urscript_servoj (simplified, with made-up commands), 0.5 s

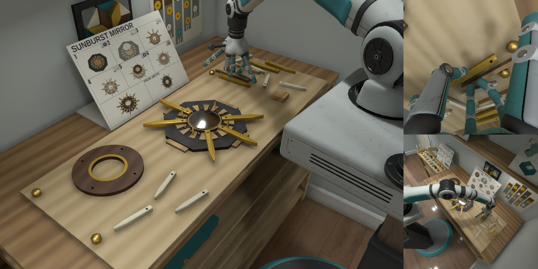R joints 26 73 53 0 54 56, 691 -302 58, 0 1 -100, 13 -99 -1, 27, tips 0 -22 147, 113 -36 129, 13 18 147, -13 17 146, -113 -37 129. Torso joints 788. Base. Camera -91 704 743, 54 -57 -62, -72 -69 1
servoj([0.4493, 1.2802, 0.9222, 0.0077, 0.9448, 0.9855])
rq_move(211)
set_thumb([0.000, -0.022, 0.147])
set_index([0.113, -0.036, 0.129])
set_middle([0.013, 0.018, 0.147])
set_ring([-0.013, 0.017, 0.146])
set_little([-0.113, -0.037, 0.129])
set_torso([0.788])
set_base([0.000, 0.000, 0.0000])

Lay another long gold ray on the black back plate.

servoj([0.4500, 1.2937, 0.9014, 0.0061, 0.9452, 0.9853])
rq_move(210)
set_index([0.113, -0.037, 0.129])
set_middle([0.014, 0.018, 0.147])
set_ring([-0.013, 0.018, 0.147])
set_base([0.000, 0.000, -0.0001])
